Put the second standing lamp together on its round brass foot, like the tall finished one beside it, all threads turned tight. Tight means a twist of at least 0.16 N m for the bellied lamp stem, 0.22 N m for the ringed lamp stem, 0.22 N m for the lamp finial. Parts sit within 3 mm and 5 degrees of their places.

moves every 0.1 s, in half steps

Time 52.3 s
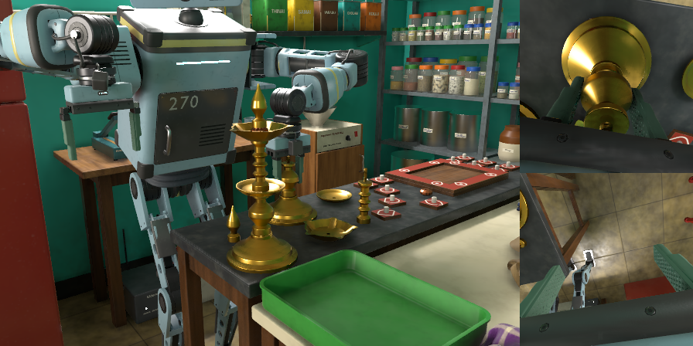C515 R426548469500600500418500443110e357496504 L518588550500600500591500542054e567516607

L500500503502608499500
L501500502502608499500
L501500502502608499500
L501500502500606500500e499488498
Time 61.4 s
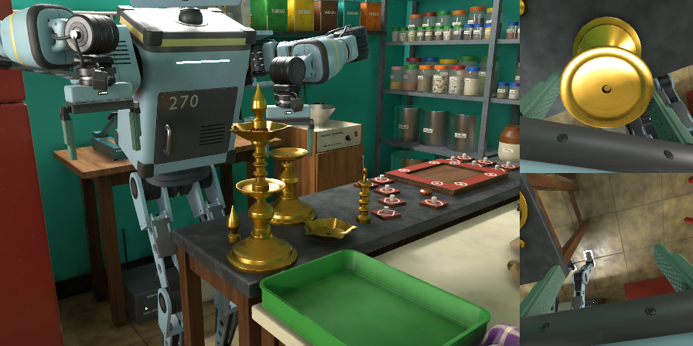C515 R426548469500600500418500443110e357495505 L518569550500600500400500501100e567500607

L500510500
L500510500
L498508501
L500506500
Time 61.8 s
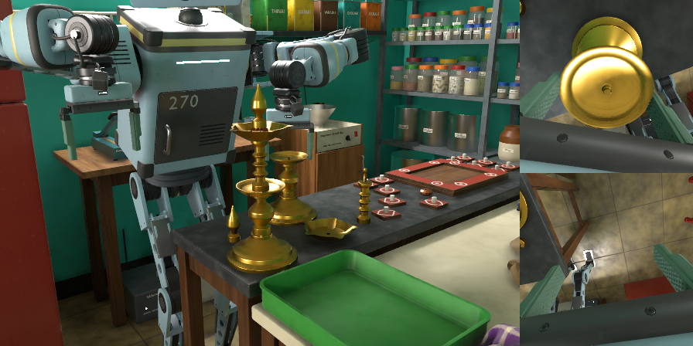C515 R426548469500600500418500443110e357495505 L518571550500600500400500501100e567501607

L500502500
hold
hold
L500502500500500500510
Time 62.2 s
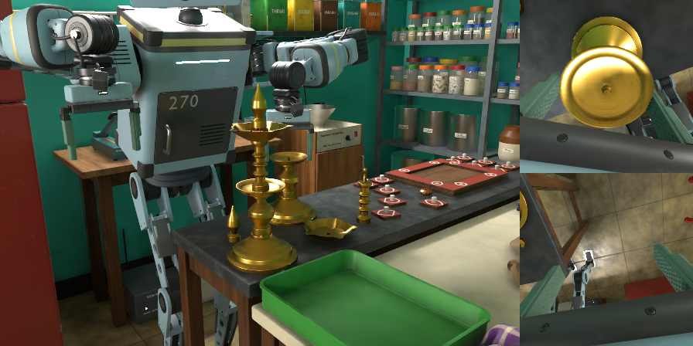C515 R426548469500600500418500443110e357495505 L518572550500600500400500501101e567501607

hold
hold
hold
L502490499500496500500
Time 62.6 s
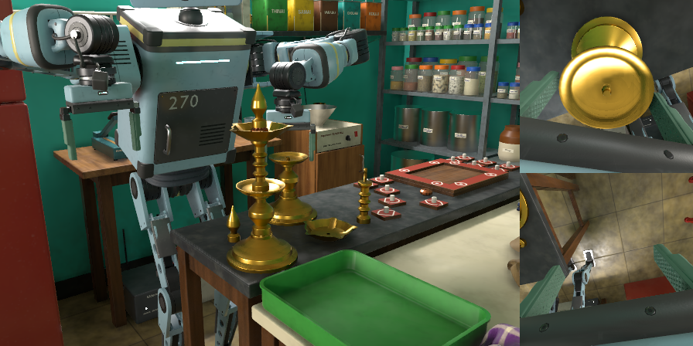C515 R426548469500600500418500443110e357495505 L518572550500600500400500501110e567501607

L506466498500488500500e503478508
L518452494500470500500e504470512
L541466488500436500500e506476518
L559484482500408500500
